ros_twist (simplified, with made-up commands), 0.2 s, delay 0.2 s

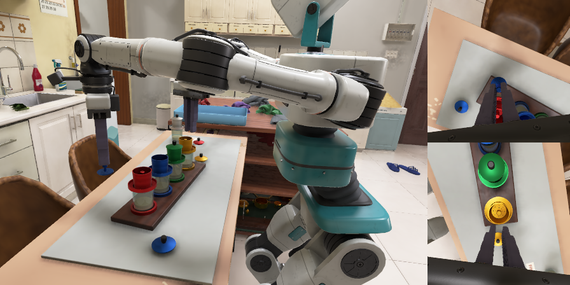R 431 -156 166, 0 0 -100, 87 -50 0, 14. L 600 186 174, 1 0 -100, 42 -91 0, 10. Base. Camera 300 789 439, 4 -95 -32, -100 -6 4

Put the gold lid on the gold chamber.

right_twist: {linear: {x: -0.050, y: -0.129, z: -0.111}, angular: {x: 0.00, y: 0.00, z: 0.00}}
right_gripper: {position: 0.033}
left_twist: {linear: {x: -0.149, y: -0.161, z: 0.043}, angular: {x: 0.00, y: 0.00, z: 0.00}}
left_gripper: {position: 0.007}
cmd_vel: {linear: {x: 0.000, y: 0.000}, angular: {z: 0.00}}
